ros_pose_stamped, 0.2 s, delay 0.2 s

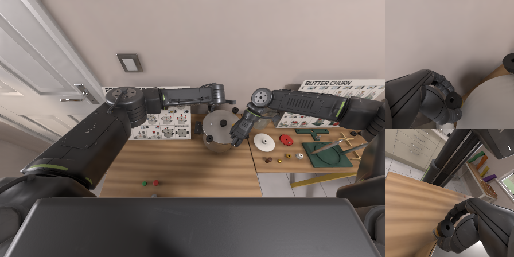R 381 -203 165, 0 1 -100, -76 65 0, 33, tips 13 17 104, 20 63 105, 5 63 105, -8 34 55, -18 33 50. L 571 -98 166, -1 -1 -100, -100 -3 1, 34, tips 13 -17 104, 20 -63 105, 5 -63 105, -8 -33 55, -18 -33 50. Base. Head 0 58. Camera 125 -2 679, 53 0 -85, 0 -100 0
right_pose: {position: {x: 0.3805, y: -0.2033, z: 0.1651}, orientation: {x: -0.419, y: 0.908, z: 0.003, w: 0.004}}
right_gripper: {position: 0.0335}
right_thumb: {thumb_x: 0.0129, thumb_y: 0.0167, thumb_z: 0.1044}
right_index: {index_x: 0.0200, index_y: 0.0629, index_z: 0.1052}
right_middle: {middle_x: 0.0050, middle_y: 0.0628, middle_z: 0.1048}
right_ring: {ring_x: -0.0082, ring_y: 0.0341, ring_z: 0.0547}
right_little: {little_x: -0.0177, little_y: 0.0327, little_z: 0.0495}
left_pose: {position: {x: 0.5714, y: -0.0981, z: 0.1661}, orientation: {x: 0.716, y: -0.698, z: 0.002, w: 0.006}}
left_gripper: {position: 0.0335}
left_thumb: {thumb_x: 0.0128, thumb_y: -0.0168, thumb_z: 0.1042}
left_index: {index_x: 0.0200, index_y: -0.0630, index_z: 0.1053}
left_middle: {middle_x: 0.0051, middle_y: -0.0629, middle_z: 0.1050}
left_ring: {ring_x: -0.0084, ring_y: -0.0334, ring_z: 0.0548}
left_little: {little_x: -0.0180, little_y: -0.0330, little_z: 0.0497}
base: {forward: 0.0000, left: 0.0000, turn_left: 0.000}
head: {pan: -0.001, tilt: 1.012}

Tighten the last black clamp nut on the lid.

right_pose: {position: {x: 0.3796, y: -0.2038, z: 0.1649}, orientation: {x: -0.128, y: 0.992, z: -0.002, w: 0.002}}
right_gripper: {position: 0.0209}
right_thumb: {thumb_x: 0.0131, thumb_y: 0.0271, thumb_z: 0.1027}
right_index: {index_x: 0.0195, index_y: 0.0572, index_z: 0.1043}
right_middle: {middle_x: 0.0050, middle_y: 0.0575, middle_z: 0.1038}
right_ring: {ring_x: -0.0082, ring_y: 0.0342, ring_z: 0.0536}
right_little: {little_x: -0.0178, little_y: 0.0328, little_z: 0.0490}
left_pose: {position: {x: 0.5708, y: -0.0973, z: 0.1663}, orientation: {x: 0.475, y: -0.880, z: -0.002, w: 0.002}}
left_gripper: {position: 0.0123}
left_thumb: {thumb_x: 0.0134, thumb_y: -0.0297, thumb_z: 0.1021}
left_index: {index_x: 0.0191, index_y: -0.0561, index_z: 0.1046}
left_middle: {middle_x: 0.0051, middle_y: -0.0571, middle_z: 0.1041}
left_ring: {ring_x: -0.0084, ring_y: -0.0340, ring_z: 0.0531}
left_little: {little_x: -0.0179, little_y: -0.0327, little_z: 0.0483}
